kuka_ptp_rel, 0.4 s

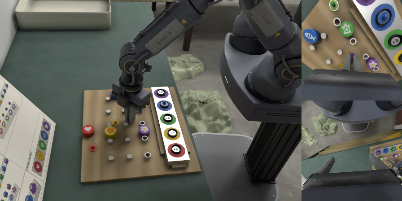R joints -14 7 28 107 -18 81 46, 312 -85 306, 0 0 -100, 0 100 0, 110. L joints -8 48 -22 90 -5 42 52, 520 256 27, 0 0 -100, -82 58 0, 8. Torso joints 528. Base. Camera 491 890 679, -4 -74 -67, -100 -2 7

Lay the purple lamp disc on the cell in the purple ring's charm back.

L: PTP_REL {A1 -1.82, A2 -2.82, A3 -0.60, A4 1.05, A5 -0.35, A6 2.10, A7 0.67}
L: GRIP(7.3)
